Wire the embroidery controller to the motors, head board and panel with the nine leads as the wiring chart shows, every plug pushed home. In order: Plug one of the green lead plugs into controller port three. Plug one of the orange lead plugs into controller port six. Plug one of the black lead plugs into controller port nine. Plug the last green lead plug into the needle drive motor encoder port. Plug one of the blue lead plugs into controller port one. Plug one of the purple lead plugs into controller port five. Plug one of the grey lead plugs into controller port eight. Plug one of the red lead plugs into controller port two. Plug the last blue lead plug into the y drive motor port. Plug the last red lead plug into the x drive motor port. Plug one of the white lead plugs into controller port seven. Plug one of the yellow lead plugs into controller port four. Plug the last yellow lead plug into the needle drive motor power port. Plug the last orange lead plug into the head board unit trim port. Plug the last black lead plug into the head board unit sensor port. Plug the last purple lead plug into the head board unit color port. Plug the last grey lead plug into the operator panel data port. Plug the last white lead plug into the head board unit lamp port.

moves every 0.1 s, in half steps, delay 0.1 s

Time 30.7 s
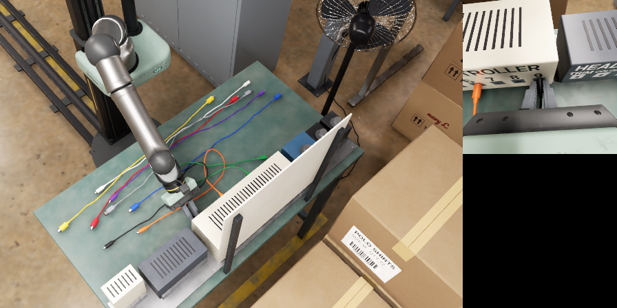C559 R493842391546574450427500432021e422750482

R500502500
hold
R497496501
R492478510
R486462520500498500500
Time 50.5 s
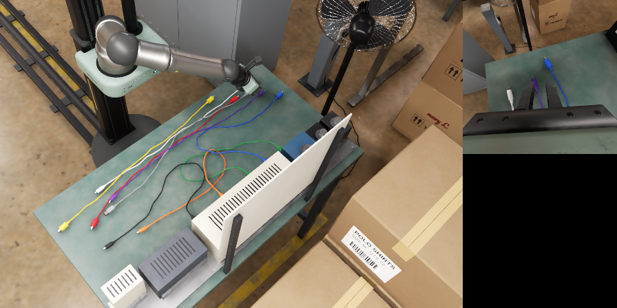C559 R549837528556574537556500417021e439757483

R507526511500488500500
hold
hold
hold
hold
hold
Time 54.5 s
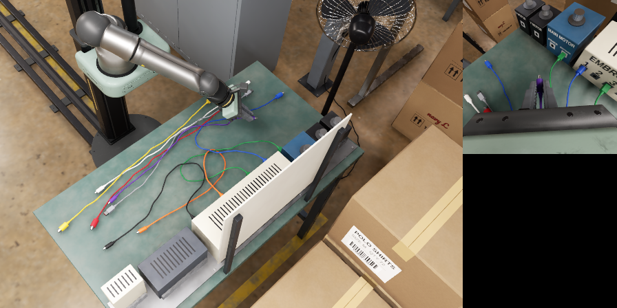C559 R534820472567574495493500400011e416737494

R446518380500550500500
R446522380500550500500
R449526379500550500500
R452534382497552501500
R460546389497550501500
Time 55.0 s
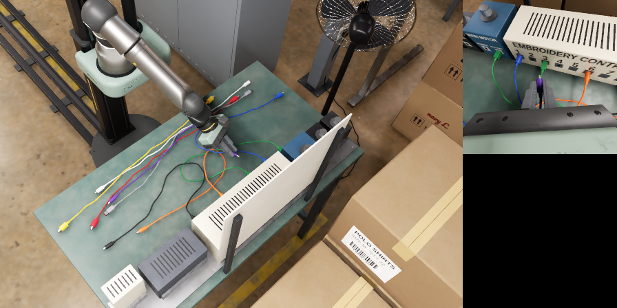C559 R520827438558574465447501415011e424732501

R484558417497542501500
R503568446499532502500
R519554466497520501500
R522536476497510501500
R516520487
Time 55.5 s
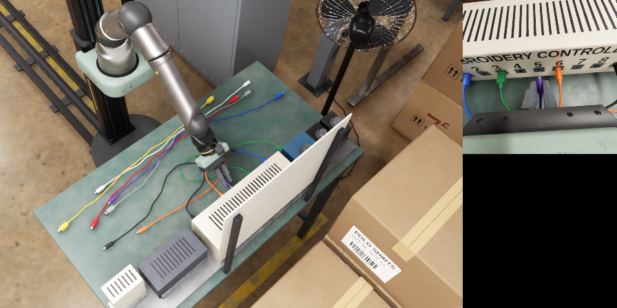C559 R520841423546573450427500432011e446739502

R507508498500500500500
hold
hold
R500500500
hold
R501500498
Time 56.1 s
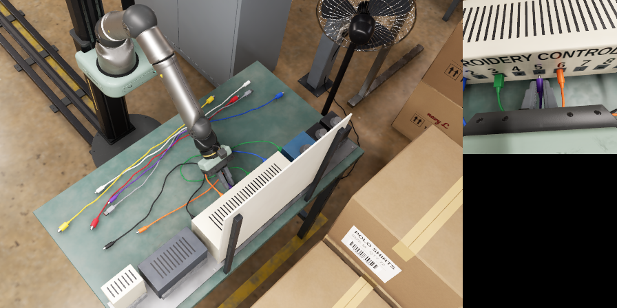C559 R520842422546573450427500432011e447740502

R506500496
R507500492
R510500491
R511500487
R517500483
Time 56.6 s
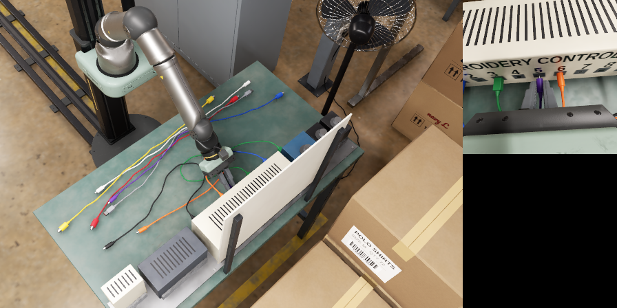C559 R522842421546574451427500432011e448741501

R518500481
hold
hold
R504498495
R501500498497500497510
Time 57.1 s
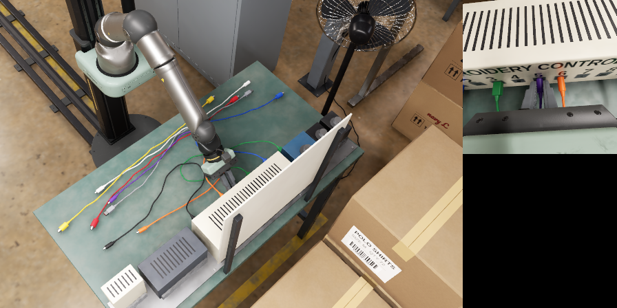C559 R523842419545575451427500432011e448742499

hold
hold
hold
R499496504
R492478510
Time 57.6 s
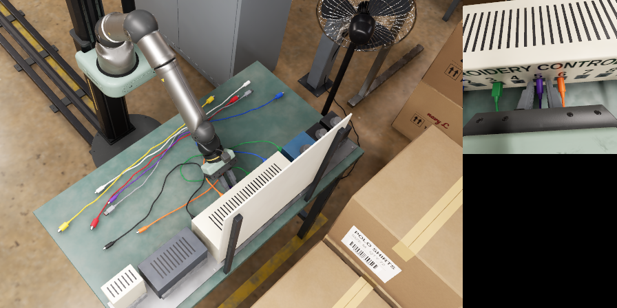C559 R523842419546573450427500432021e448742500

R484462520500498500500
R484458537500484500500
R491464554502468501500
R501470584502456501500
R513478614500450500500
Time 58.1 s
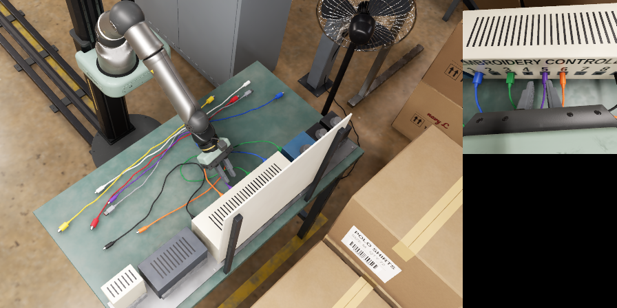C559 R520833429554574459439500421021e430735499

R522486632500448500500
R523490634500448500500
R523494634500450500500
R524496637502450501500
R525500635503450499500
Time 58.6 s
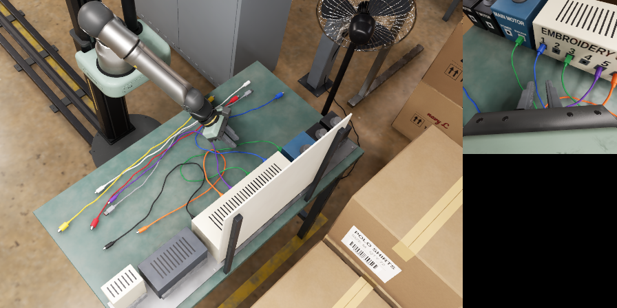C559 R526830466566574487482499402021e415736495

R523502634503450499500
R522506636502450501500e494542457
R522508636500450500500
R523512634500450500500
R522514632502450501500
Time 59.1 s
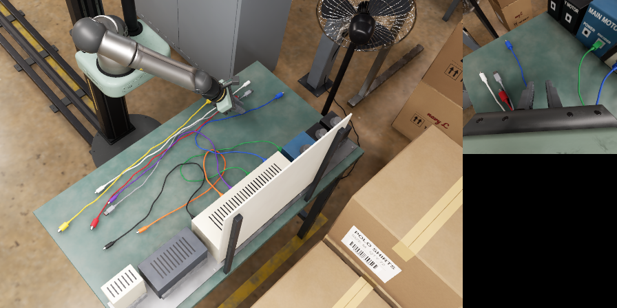C559 R532831503564574519529499404021e416745486

R521520616502452501500
R519528599500456500500
R519538569500464500500
R514542537500472500500
R508526514502484501500
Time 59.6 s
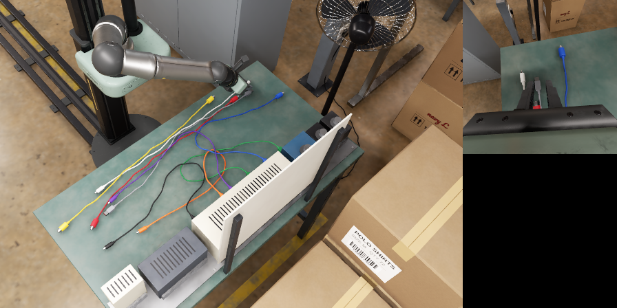C559 R538839529552574542564500423021e429761477

R502508505
hold
hold
R500520500500502500500
R499540502
